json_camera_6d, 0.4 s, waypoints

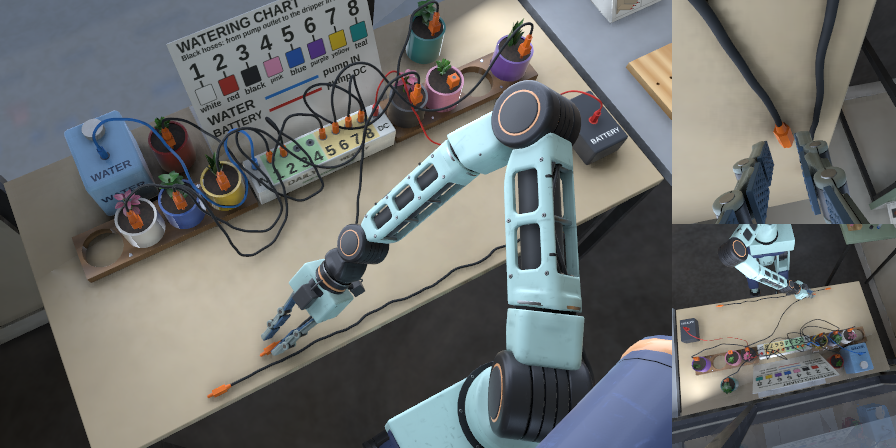R -113 220 1175, -57 66 49, 58 74 -33, 24. Base. Camera 1200, -1 -40 -92
{"arm": {"position": [-0.113, 0.220, 1.175], "rotation": [0.583, -0.096, 0.807, 0.580, 0.745, -0.330], "gripper": 0.024}, "base": [0.000, 0.000, 0.000]}

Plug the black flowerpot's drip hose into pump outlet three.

{"arm": {"position": [-0.113, 0.225, 1.188], "rotation": [0.583, -0.097, 0.807, 0.580, 0.745, -0.330], "gripper": 0.024}, "base": [0.000, 0.000, 0.000]}
